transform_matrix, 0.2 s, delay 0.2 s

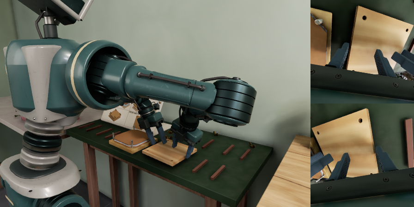R 362 -256 42, 18 33 -93, -5 -94 -34, 58. L 371 -134 42, 13 -34 -93, -6 -94 33, 58. Base. Camera -314 -694 434, 74 62 -25, 64 -77 -2
right matrix: 0.983 -0.052 0.178 0.362 -0.110 -0.937 0.331 -0.256 0.150 -0.345 -0.927 0.042; gripper: 0.058
left matrix: 0.989 -0.063 0.134 0.371 -0.014 -0.941 -0.338 -0.134 0.147 0.332 -0.932 0.042; gripper: 0.058
base: 0.000 0.000 0.000

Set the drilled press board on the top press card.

right matrix: 0.982 -0.060 0.181 0.362 -0.118 -0.937 0.329 -0.252 0.150 -0.345 -0.927 0.031
left matrix: 0.989 -0.063 0.134 0.370 -0.014 -0.941 -0.338 -0.139 0.147 0.333 -0.931 0.031
